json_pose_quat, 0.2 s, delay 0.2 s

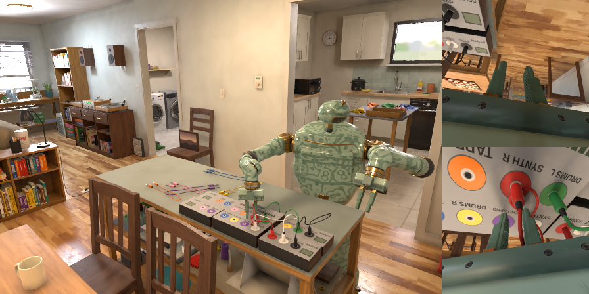R 726 -233 85, 30 10 -95, -26 97 2, 22. L 705 205 210, 53 -19 -83, 35 94 1, 27. Base. Camera 1844 194 758, -86 -43 -28, -45 90 -3
{"right": {"position": [0.726, -0.233, 0.085], "rotation": [0.156, -0.126, 0.979, 0.030], "gripper": 0.022}, "left": {"position": [0.705, 0.205, 0.210], "rotation": [0.292, 0.172, 0.940, -0.047], "gripper": 0.027}, "base": [0.000, 0.000, 0.000]}

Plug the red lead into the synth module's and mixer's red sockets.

{"right": {"position": [0.725, -0.230, 0.079], "rotation": [0.157, -0.126, 0.979, 0.031]}}
